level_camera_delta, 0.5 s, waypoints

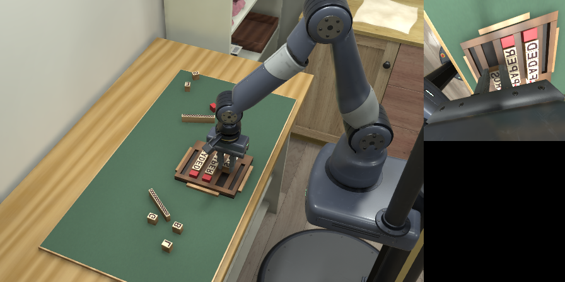R 49 1021 945, 0 100 0, -92 -1 38, 23. Base. Camera 1079, 0 70 72, 100 -1 0

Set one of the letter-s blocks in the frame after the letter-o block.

R501513502500500500487 B500500500
